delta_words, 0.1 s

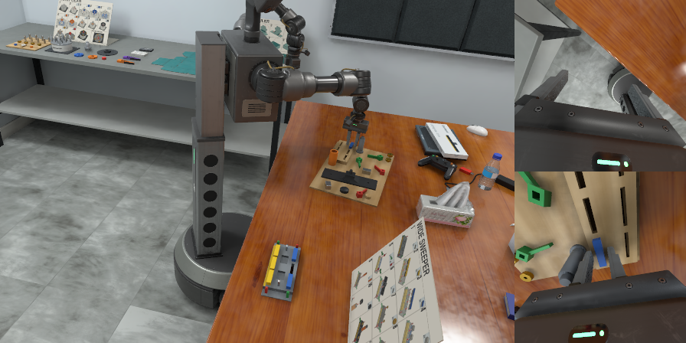R 521 931 1813, 0 100 0, -91 0 41, 27. L 240 783 2244, 0 100 0, 23 0 -97, 110. Base. Camera 975, 4 53 85, 100 -7 0

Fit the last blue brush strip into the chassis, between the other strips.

R down 6 L right 0 B500500500
